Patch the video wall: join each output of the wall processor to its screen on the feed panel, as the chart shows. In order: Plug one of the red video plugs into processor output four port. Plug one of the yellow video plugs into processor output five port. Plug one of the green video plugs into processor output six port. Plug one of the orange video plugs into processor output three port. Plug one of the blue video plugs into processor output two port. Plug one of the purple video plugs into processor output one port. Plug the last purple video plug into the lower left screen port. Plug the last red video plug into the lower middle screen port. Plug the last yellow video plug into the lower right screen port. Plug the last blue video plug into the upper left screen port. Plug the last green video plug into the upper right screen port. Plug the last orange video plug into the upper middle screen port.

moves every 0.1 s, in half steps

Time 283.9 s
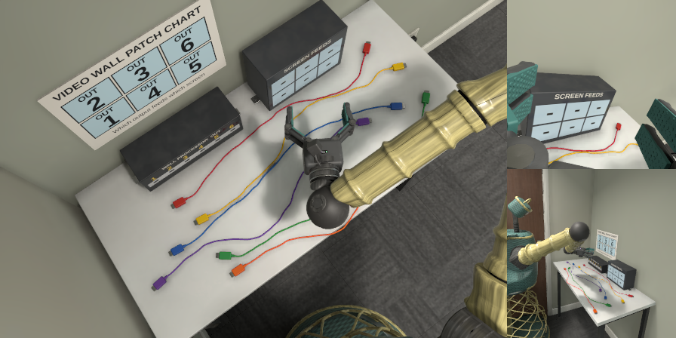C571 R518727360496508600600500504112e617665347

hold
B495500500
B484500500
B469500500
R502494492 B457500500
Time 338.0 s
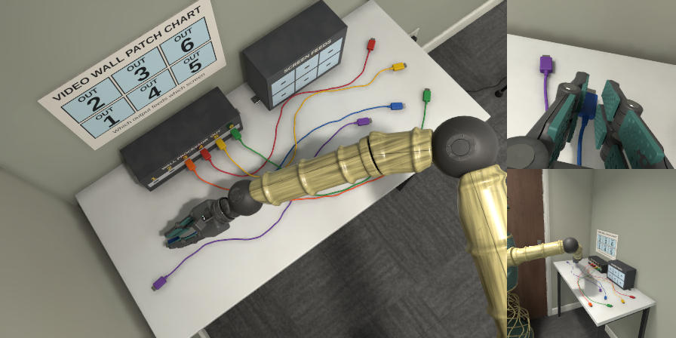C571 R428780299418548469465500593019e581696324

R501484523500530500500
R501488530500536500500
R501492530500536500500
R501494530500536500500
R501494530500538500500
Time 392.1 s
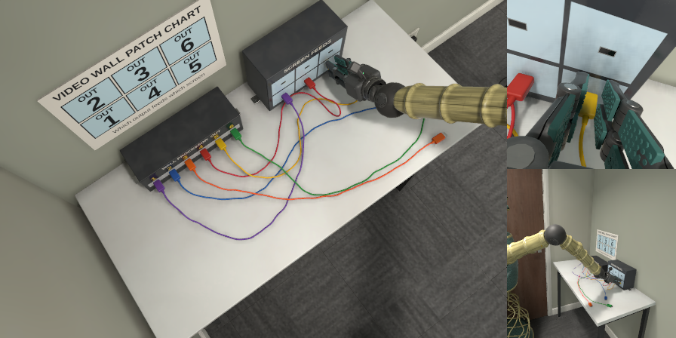C571 R538778418450548572582501557019e633670316

R487500519
R489500520507500504500
R490500518505500504500
R497498510504500501500
R500498500501500498500
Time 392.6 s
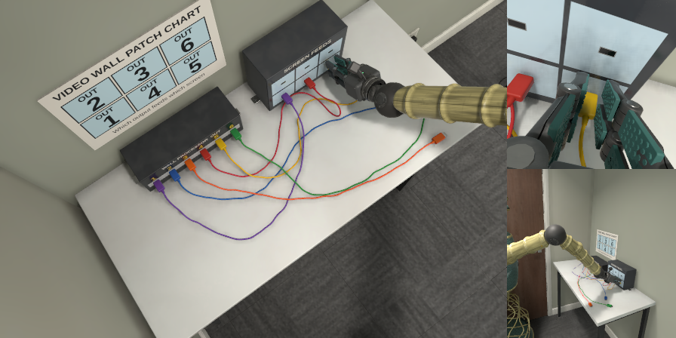C571 R538778418450548572582501557019e633670316

R501498498
hold
hold
R498498499500500500512
R497498501
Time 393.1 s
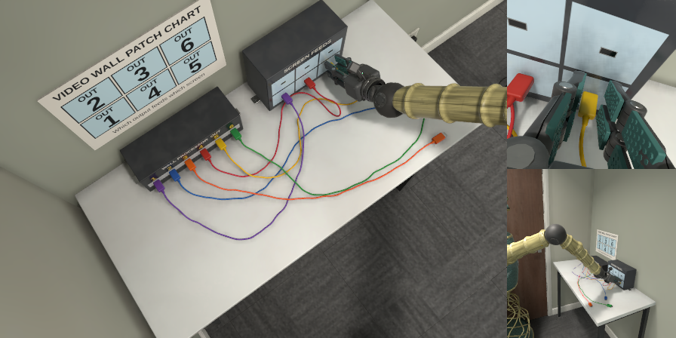C571 R537778418450548572582500557032e632669316

R500496500
R503494497
R504490493500502500500
R506486489500504500500
R510478482500508500500
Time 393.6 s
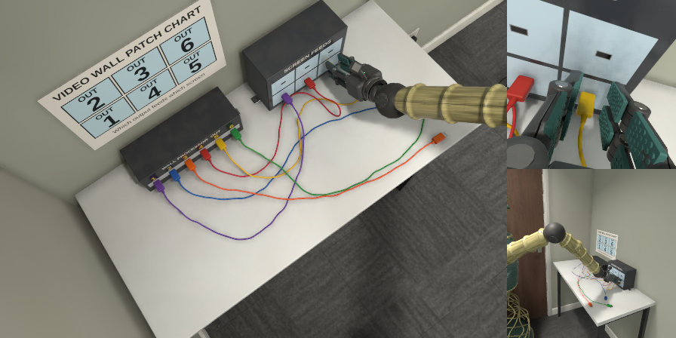C571 R539776417452548573584500555031e632667315

R517472474497512501515
R519468473497520501500e460436468
R521474475498526499500e437432467
R519484481498532499500e420440469
R521494486497536501500e410452473
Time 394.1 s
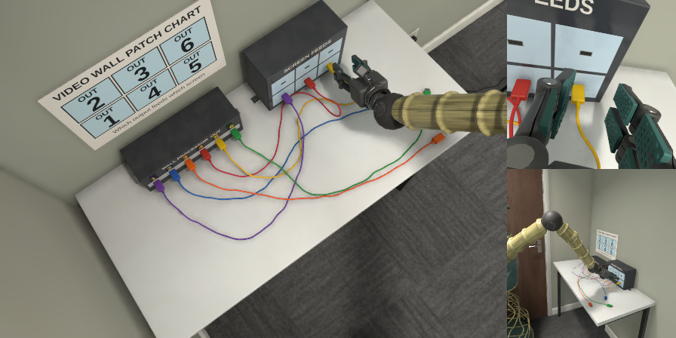C571 R545770411469549581594502535046e621652308

R520500490497538501500
R518502489498538499500
R518504489496540499500
R518504491496540501500e395480472
R520504492497540501500
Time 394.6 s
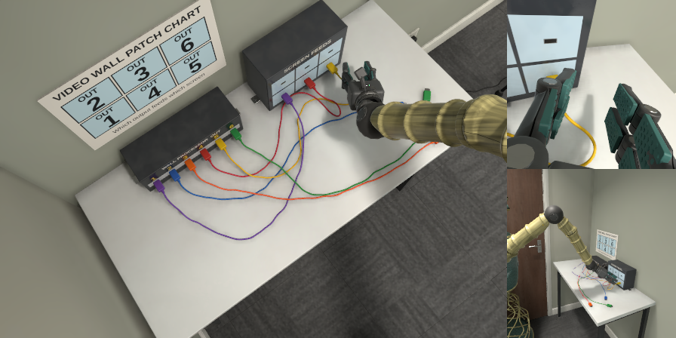C571 R551770408498551586600504500046e597644301

R518504489498540499500
R518504489498540499500
R518504489496540501500
R520504490496540501500
R520504490497540501500e446512491
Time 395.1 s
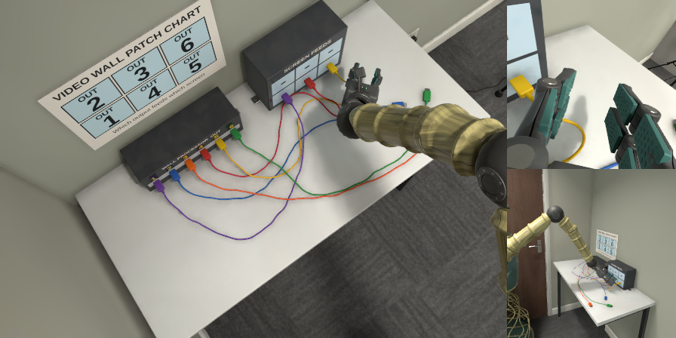C571 R556771405528553580593504464046e578644296

R518504489498538499500
R516504490498538499500
R518506489496540501500
R520506490496540501500
R520504490497538501500
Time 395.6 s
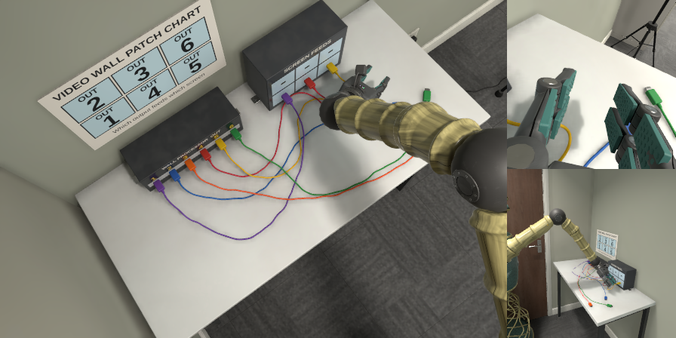C571 R561772403552555565577504436046e572649297

R518504489497538501500
R518502489497538501500
R520502490497538501500
R518502489497538501500
R519502487497540501500
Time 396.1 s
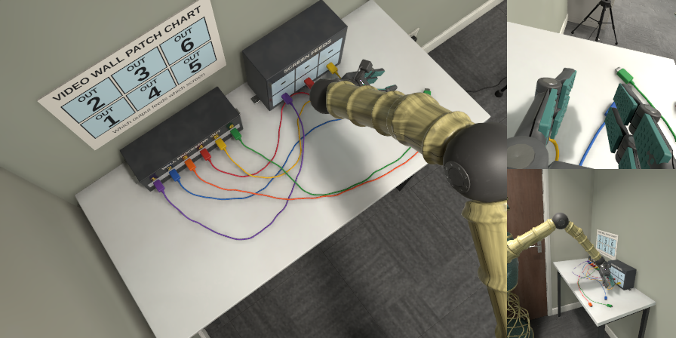C571 R567773400572558539546503411046e572655303

R519504487498538499500
R520504490498538499500
R521508488497538501500
R523510487497538501500
R525514483497534501500
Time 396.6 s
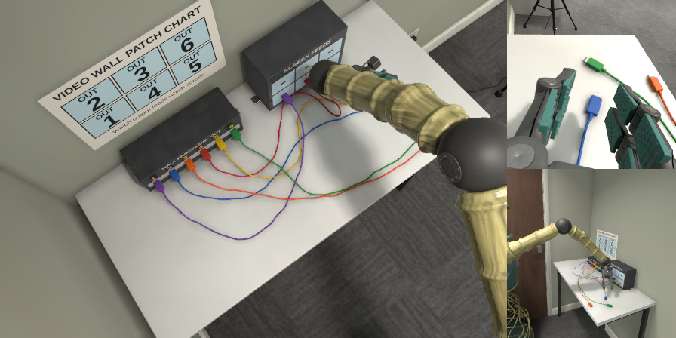C571 R573775396580559510512501401046e573664309

R524516485497528501500
R519512487498520499500
R511510491498512499500
R504504493500506500500
R501500496
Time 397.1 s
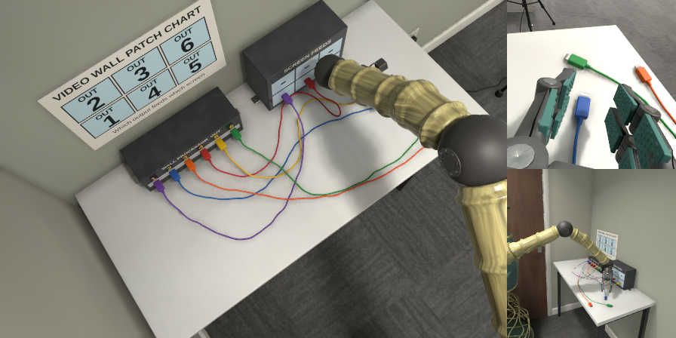C571 R576778394581559499498500400046e575668312

hold
hold
R502504501499498497488
R504510501500498494500
R504522501502496488500
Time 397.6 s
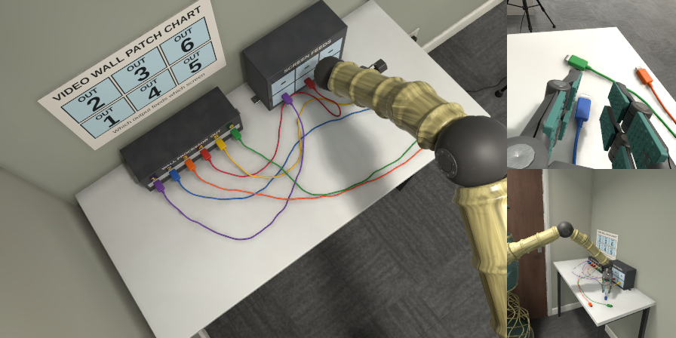C571 R577780394582557500499500400034e574670312

R504530501501494485500
R504532501500494487500
R506528502499494489500
R506524500
R503518499
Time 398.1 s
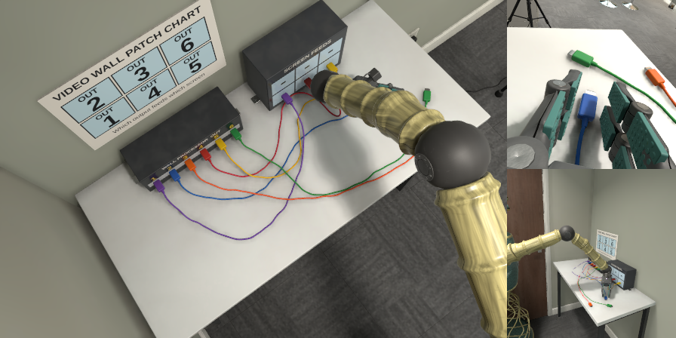C571 R578788394587549503504499400034e568677313

R503512499
R500506500
hold
R500504500500500500500
R500504500500500500490
R500504500500500500490
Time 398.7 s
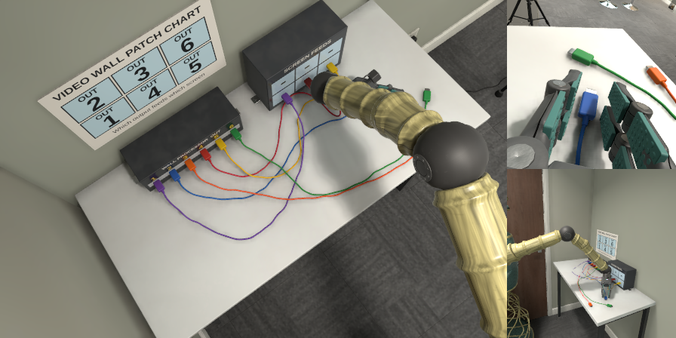C571 R578788394588548503504500400034e568678314

R500504500500500500490
R500504500500500500476
hold
hold
hold
hold
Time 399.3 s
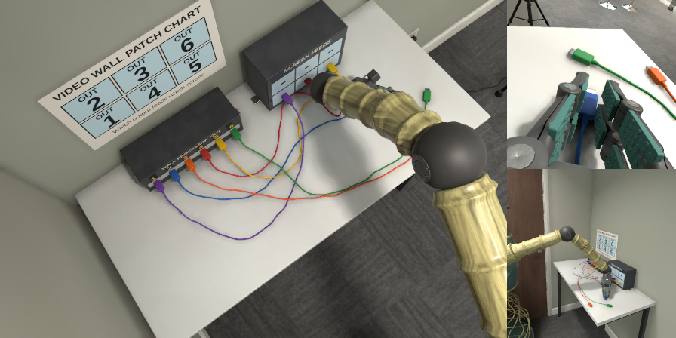C571 R578788394588548503504500400019e568678314

R500498500499498502500
R498490499
R494476500500494500500
R488464498500490500500
R482460496500484500500
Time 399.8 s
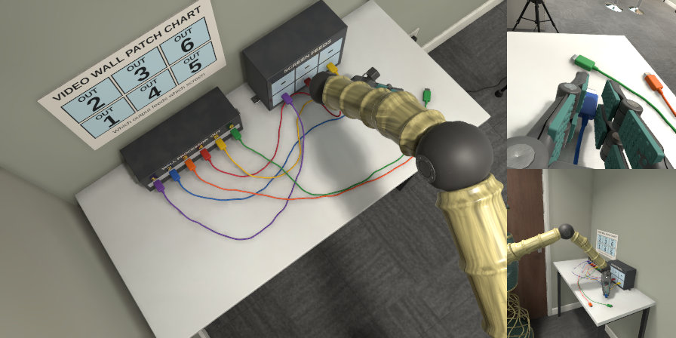C571 R577783394587548509510499401019e568674312

R476460496500478500500e487452470
R470468494500472500500
R463474496500468500500
R459480495500464500500
R459482495500464500500
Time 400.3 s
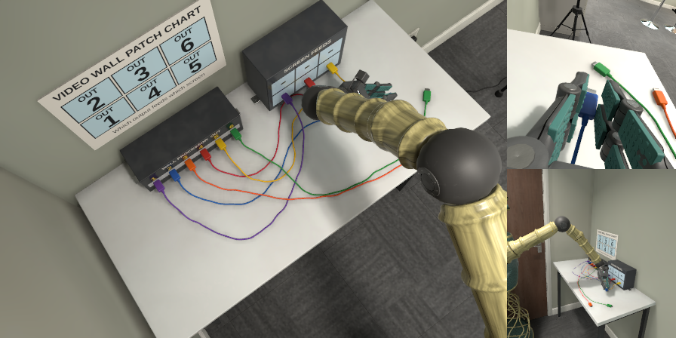C571 R569776394582548531535499406019e564662303

R458482495502464501500
R458484493500462500500
R458484493500462500500
R458484495499462502500
R458484495499462502500
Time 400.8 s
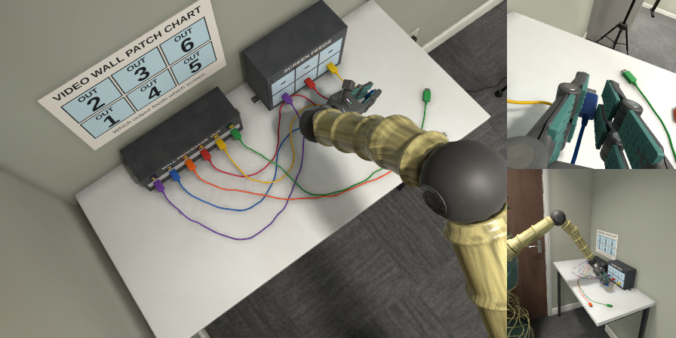C571 R556772392564549559568500427019e561651294

R458482495500464500500
R456482494500464500500
R456484494500462500500
R458484493500462500500
R458484493500462500500e503472472
